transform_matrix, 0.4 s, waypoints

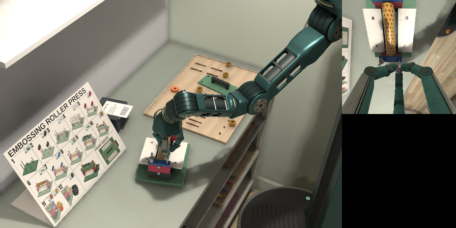R 571 259 157, 0 0 -100, -83 56 0, 11, tips 0 -14 152, 12 7 152, -12 7 152. Base. Camera 451 1415 1303, 7 -76 -65, -99 -10 1
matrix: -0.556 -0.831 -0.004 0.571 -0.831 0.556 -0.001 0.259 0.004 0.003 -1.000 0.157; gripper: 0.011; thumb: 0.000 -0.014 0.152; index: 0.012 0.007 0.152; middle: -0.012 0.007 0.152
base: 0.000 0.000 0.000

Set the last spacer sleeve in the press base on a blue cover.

matrix: -0.556 -0.831 -0.004 0.572 -0.831 0.556 0.003 0.260 0.000 0.006 -1.000 0.146; gripper: 0.000; thumb: 0.000 -0.005 0.147; index: 0.003 0.000 0.147; middle: -0.002 0.000 0.147
base: 0.000 0.000 0.001
